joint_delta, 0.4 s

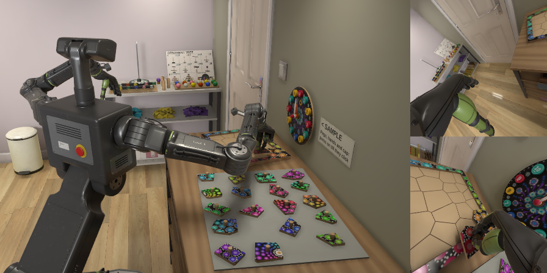R joints 55 65 -43 88 62 -71 23, 554 -442 78, -1 1 -100, 99 -12 -1, 6, tips 16 36 124, 24 56 125, 6 58 125, -10 42 59, -22 40 54. L joints 88 67 -53 126 78 -98 53, 414 269 234, 0 0 -100, -100 0 0, 96, tips 15 12 123, 21 -106 124, 4 -106 125, -13 -107 122, -28 -104 102. Torso joints 371. Base. Camera -800 -935 748, 80 45 -40, 49 -87 0

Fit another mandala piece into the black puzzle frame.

R546416459421439504521494t500505499i500498499m501496498r500500500l500500500 L500501501502501500501500 B500500500
